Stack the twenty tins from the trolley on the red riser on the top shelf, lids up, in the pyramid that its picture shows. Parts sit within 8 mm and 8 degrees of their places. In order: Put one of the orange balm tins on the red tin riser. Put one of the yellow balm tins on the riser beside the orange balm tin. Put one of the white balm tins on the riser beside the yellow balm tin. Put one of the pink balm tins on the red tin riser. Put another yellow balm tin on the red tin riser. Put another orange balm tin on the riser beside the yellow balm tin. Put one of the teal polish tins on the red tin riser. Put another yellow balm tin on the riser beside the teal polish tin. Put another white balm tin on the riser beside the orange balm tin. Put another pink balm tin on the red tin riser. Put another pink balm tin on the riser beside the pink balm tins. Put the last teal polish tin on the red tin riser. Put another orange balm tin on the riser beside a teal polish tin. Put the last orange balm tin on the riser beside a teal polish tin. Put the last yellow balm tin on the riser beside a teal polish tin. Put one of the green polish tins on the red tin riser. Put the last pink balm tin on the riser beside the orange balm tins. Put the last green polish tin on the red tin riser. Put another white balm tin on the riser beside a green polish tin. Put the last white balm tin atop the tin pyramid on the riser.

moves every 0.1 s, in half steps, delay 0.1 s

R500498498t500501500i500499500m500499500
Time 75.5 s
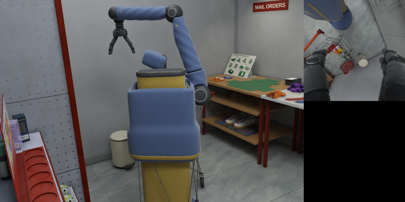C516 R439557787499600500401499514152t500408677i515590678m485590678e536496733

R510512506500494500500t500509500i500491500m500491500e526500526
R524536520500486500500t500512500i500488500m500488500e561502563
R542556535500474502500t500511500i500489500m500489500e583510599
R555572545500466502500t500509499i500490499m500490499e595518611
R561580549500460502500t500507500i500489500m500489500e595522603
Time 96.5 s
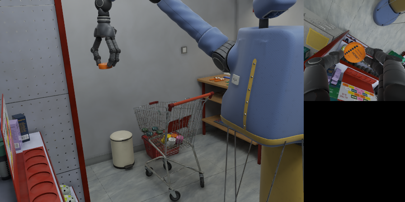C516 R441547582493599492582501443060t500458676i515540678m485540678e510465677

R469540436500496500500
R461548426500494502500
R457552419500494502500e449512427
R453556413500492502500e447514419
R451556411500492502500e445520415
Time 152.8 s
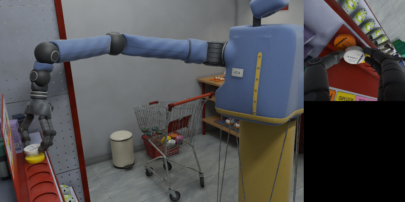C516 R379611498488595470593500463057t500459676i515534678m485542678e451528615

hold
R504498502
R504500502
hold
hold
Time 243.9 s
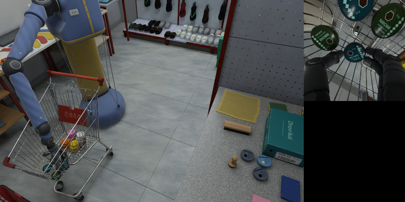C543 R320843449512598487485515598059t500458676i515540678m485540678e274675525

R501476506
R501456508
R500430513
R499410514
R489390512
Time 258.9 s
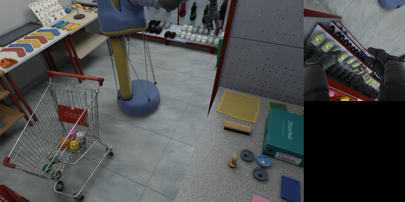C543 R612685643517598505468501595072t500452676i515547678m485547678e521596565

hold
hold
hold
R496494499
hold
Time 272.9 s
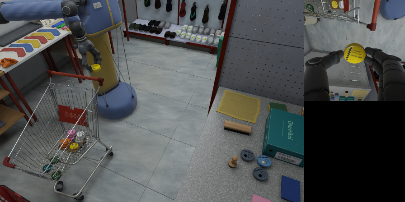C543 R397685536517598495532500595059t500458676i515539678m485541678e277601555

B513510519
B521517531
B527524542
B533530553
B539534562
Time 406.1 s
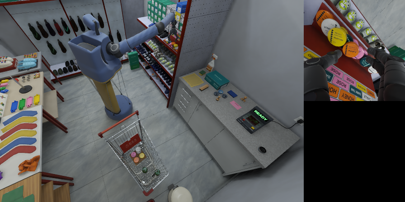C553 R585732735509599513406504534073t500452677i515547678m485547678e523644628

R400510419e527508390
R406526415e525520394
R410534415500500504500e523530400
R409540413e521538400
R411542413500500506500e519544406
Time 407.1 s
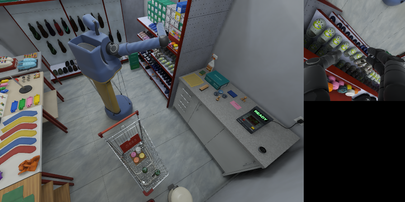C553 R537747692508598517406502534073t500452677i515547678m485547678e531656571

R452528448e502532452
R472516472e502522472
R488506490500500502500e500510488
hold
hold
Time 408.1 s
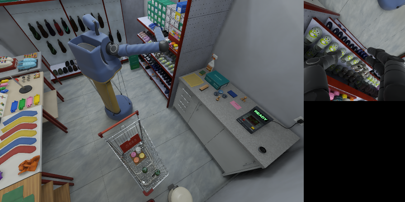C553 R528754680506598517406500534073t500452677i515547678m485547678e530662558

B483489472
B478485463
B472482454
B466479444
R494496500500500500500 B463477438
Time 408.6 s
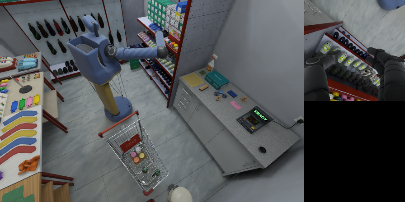C553 R535754646508598516410500545073t500452677i515547678m485547678e524663526

B459475432
R496496502 B455473427
B453472423
B451471419
B450470418
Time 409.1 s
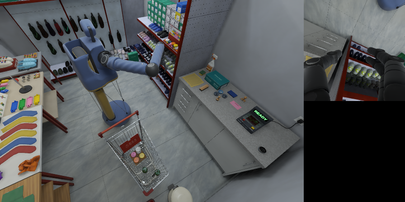C553 R536754569512598513425500566073t500452677i515547678m485547678e495662455

B449470418
B450471419
B451471419
B454472425
B457474429
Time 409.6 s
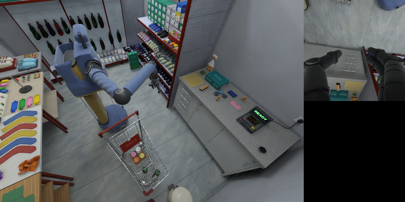C553 R509753473515598509450500587073t500452677i515547678m485547678e428662374

B460476435
B465478442
B469481449
B474484456
B480487466
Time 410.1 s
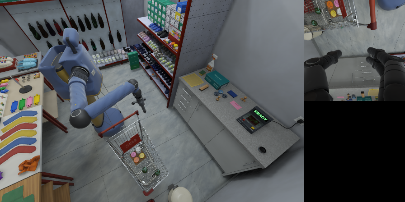C553 R475754416517598505471500596073t500452677i515547678m485547678e378662339

B486491476
B492495486
hold
hold
hold
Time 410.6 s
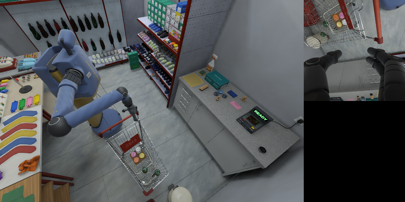C553 R463754402517598504477500597073t500452677i515547678m485547678e365662333

hold
hold
R492518482500502500500t500505500i500495500m500495500
R494542462500506500500
R492564442498508500500t500505500i500495500m500495500
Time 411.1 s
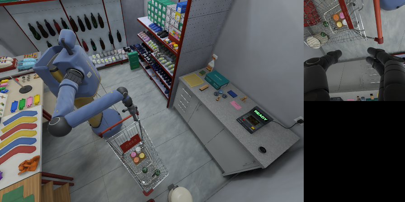C553 R462757399517598504478500597069t500454677i515545678m485545678e362666331

R492576432498510500500t500505500i500495500m500495500
R488588426498512500500t500502500i500498500m500498500e466546480
R488592422498516500500t500506499i500495500m500495500
R488592422496516500500t500502500i500498500m500499500
R488596422496516500500t500507499i500495499m500495499
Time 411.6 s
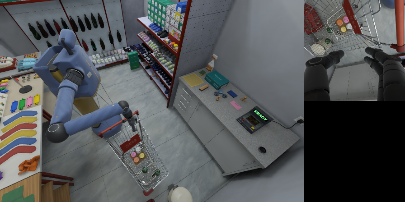C553 R460779380516599501489501599057t500460676i515539678m485539678e354678327

R490598426496516500500t500499500i500500499m500499500
R492600426496518498500i500501500m500500501e484532492
R494600430496518498500m500502501e494526496
R492602434496518498500m500501500e504524500
R492606440496518498500e510522502
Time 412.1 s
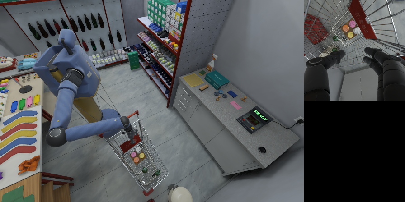C553 R458807360514599496504503600056t500461676i515539678m485538679e352685325

R494610444496520498500
R498612454496518498500
R498616462496518496500e544522514
R500618470496516496500e558524520
R498618478496516496500e564532524
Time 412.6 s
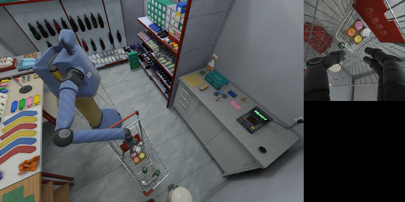C553 R456835347513599491520506598056t500460676i515539678m485538678e359690327

R496622484496516496500
R494620488498514496500
R492622492498512496500e566556534
R488622494498512498500e566562538
R484622496498508498500e558572538
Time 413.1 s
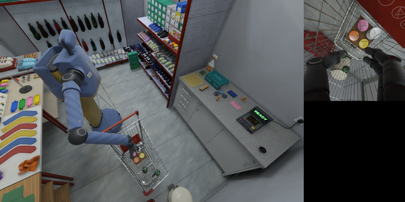C553 R455872341513598486534509594056t500460676i515539678m485539678e379704335

R482620498498504496500e550578538
R484612498500502496500e542578538
R490598498e538578538
R496576498e524572530
R498554500e506562518
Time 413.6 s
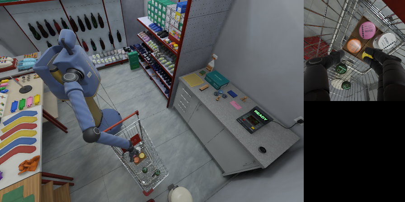C553 R451902339513598485538510592056t500460676i515539678m485539678e389722344

R500528500e498542510
hold
R500496504
hold
hold
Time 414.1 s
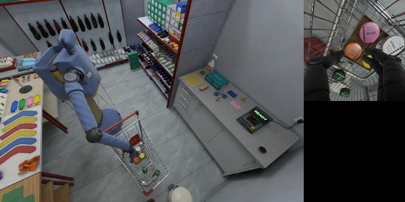C553 R451908339513598485538509592056t500460676i515539678m485539678e388726344

hold
R498496498
R498496496
hold
hold
R500498500
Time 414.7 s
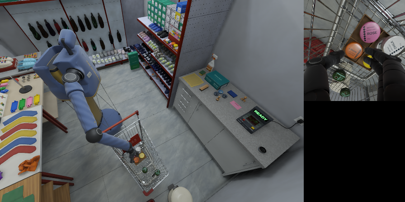C553 R451908338513598485538509592056t500460676i515539678m485539678e388726344

R506512494e504528510
R512524490e502546514
R508530492500502502500e498550516
R504526496e492548512
R500514498
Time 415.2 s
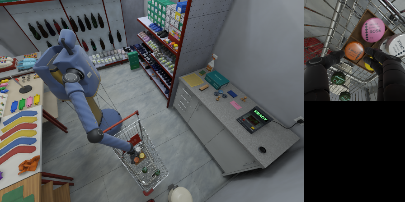C553 R453914336512598485538509592056t500460676i515539678m485539678e388732346

hold
hold
hold
Rt500504500i500496500m500496500
Ri500495500m500495500
Rt500505500m500495500
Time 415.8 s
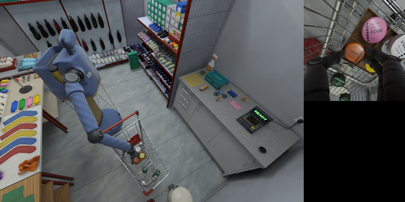C553 R453915336512598485538509592053t500462676i515537678m485537678e387735346

Rt500505500i500495500m500495500
Ri500495500m500495500
Rt500504500i500495500m500495500
Rt500504500i500495500m500501500
Rt500499500i500495500m500501500
Rt500501500i500499500m500499500
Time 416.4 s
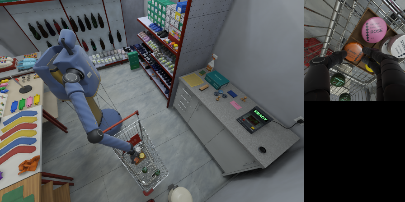C553 R453915336512598485538509592042t500467677i515531678m485531678e387735346

Rt500505499i500496499m500495499
Rt500510498i500493498m500492498
Rt500513496i500490497m500490497
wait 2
R496480504e486502492
R494460506e474492480
R494434508e468472470
R496414512e470456468
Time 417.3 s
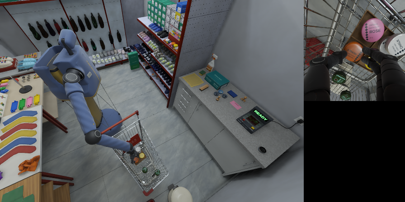C553 R453908337513598484538510592041t500468677i515531678m485531678e381731342

R502396512e472444468
R510384512e472440470
R516376512500498502500e474442474
R518372510500496502500e472446476
R516372510502494504500e470450478
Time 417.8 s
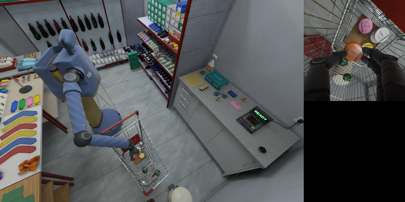C553 R455881339513598484537510592041t500468677i515531678m485531678e373718334

R512372512502490504500e470452480
R510372516502488504500e470456482
R506370518502488506500e470460484
R502370522502488506500e472460486
R500374528502488506500
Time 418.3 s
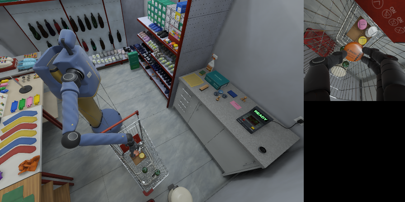C553 R458847343512599487528509596041t500468677i515531678m485531678e362704328

R500376536504488506500
R500380542504488506500
R502380552504486506500
R502388558502486506500
R502404554502488506500
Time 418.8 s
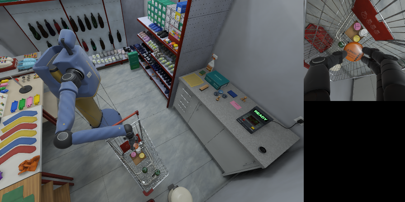C553 R458813355510599492514507599041t500468677i515531678m485531678e355695326

R502424548502490506500
R502434544502492504500
R502426552502490504500e522464510
R502408566504488504500
R504400572504486504500
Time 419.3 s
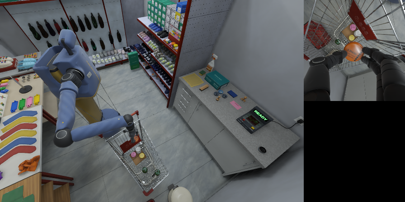C553 R459797365507600494506506600041t500468677i515531678m485531678e357691326

R502416564502490504500
R500438552502492504500e528464514
R502436550502492504500e528448516
R502432554502492504500e528440518
R502428560502492504500e528438520
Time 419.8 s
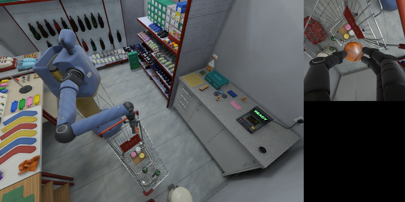C553 R461777381506600497497503600041t500468677i515531678m485531678e364680329

R502422566502492502500e530432526
R502418572502490502500e528428528
R502422568504490502500e526438528
R502434558504494502500e522452524
R502454542502496502500e518468518
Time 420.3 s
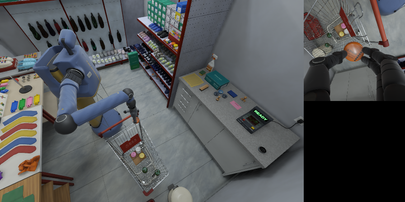C553 R462756399504600500489501599041t500468677i515531678m485531678e373659337

R500478520e510486510
hold
hold
hold
hold
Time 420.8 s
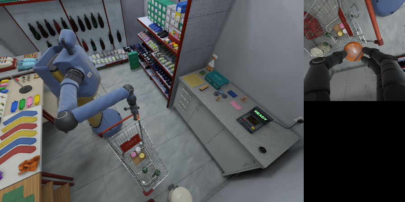C553 R463754402503600500488500599041t500468677i515531678m485531678e374657339

hold
R496496506
hold
hold
hold
B501501502
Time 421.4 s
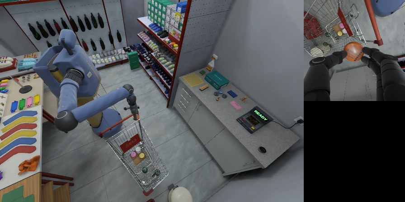C553 R462754402503600500488500599041t500468677i515531678m485531678e374657339

B505504508
B511509518
B518515528
B524520537
R502498506 B529525546
